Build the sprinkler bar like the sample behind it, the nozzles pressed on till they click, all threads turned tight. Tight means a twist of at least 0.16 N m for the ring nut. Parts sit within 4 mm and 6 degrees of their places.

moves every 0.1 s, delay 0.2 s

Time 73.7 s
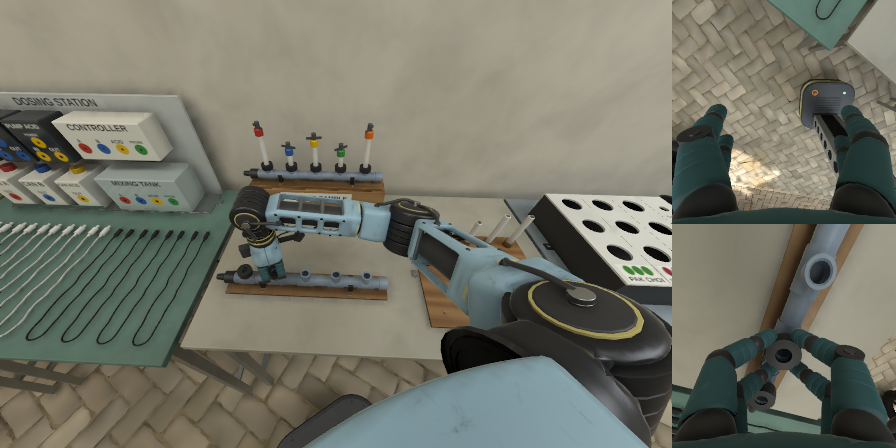C547 R461630329500600500523500403013t519486630i519515630m481512630r481487630e538583323 L386581244500600500587500548112t519566631i519434631m481434631r481566631e387553172 E471547

R503499500500557500500t500503499i500494498m500495498r500505498
R503499499500533500500t500499500i500501500m500501500r500499500
Rt500497500i500502500m500502500r500497500
Rt500495500i500504500m500504500r500495500
Rt500492500i500506499m500508500r500490500
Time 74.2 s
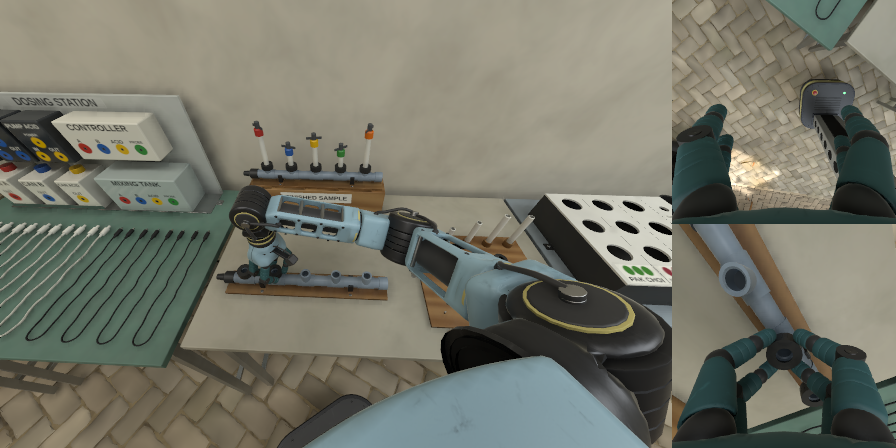C547 R461630329500600500444500417017t519484630i519517631m481515630r481486630e537587321 L386581244500600500588500548112t519566631i519434631m481434631r481566631e387553172 E471547

Rt499492501i500507500m500510501r500489501
Rt499496501i500504500m500509501r500493501
Rm500505501r500498501
Rm500501500
Rm500499500
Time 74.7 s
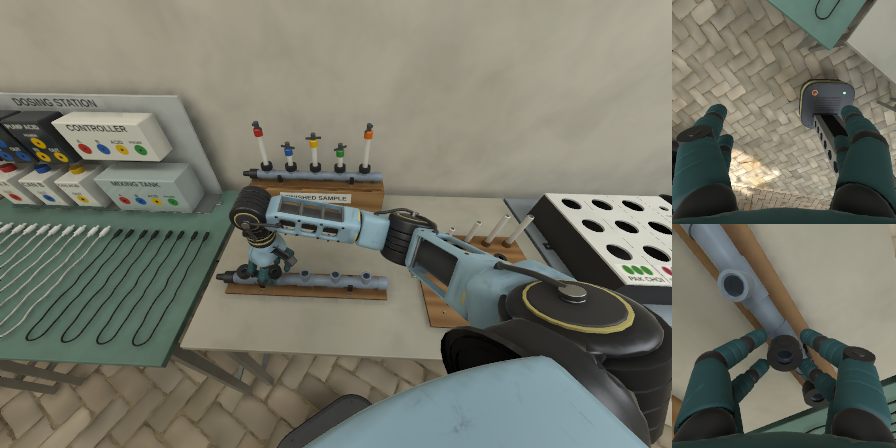C547 R461630329500600500442500418032t519476631i519524631m481524631r481476631e537587321 L385581244500600500587500548112t519566631i519434631m481434631r481566631e387553172 E471547

hold
hold
R501499500500476500500m500499500
R501499500500451500500e500493504
R501499500500431500500
R501500500500422500500
